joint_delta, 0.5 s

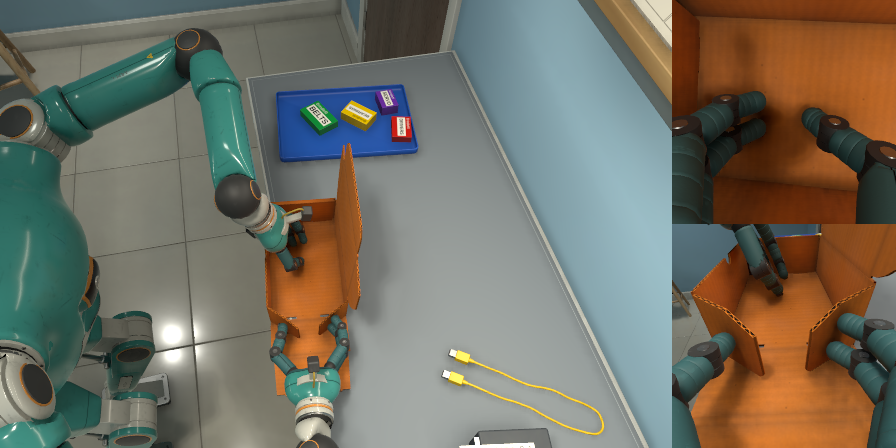R joints 49 62 -10 100 131 -60 21, 521 -153 38, 13 97 -20, 99 -13 1, 73, tips 0 -46 146, 12 47 147, -12 41 147. L joints 131 47 -88 109 -103 83 -3, 532 21 22, 39 5 -92, -9 -99 -10, 26, tips 0 22 145, 12 -21 147, -12 -21 147. Torso joints 312. Base. Camera 466 -567 991, 13 54 -83, 98 -21 1

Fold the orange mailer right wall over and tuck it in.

R567470419524447574552488t500508500i500492500m500499500 L490495492495490490500508t500509502i500500500m500502501 B500500500
